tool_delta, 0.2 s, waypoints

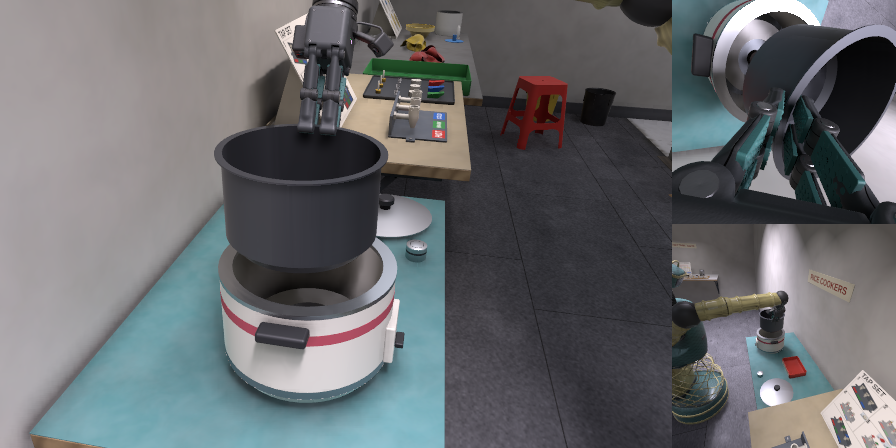R -15 223 706, -10 84 -54, -15 -55 -82, 12. Camera 545, 2 47 88, 100 -3 0

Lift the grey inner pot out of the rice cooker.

R434545527500500500488
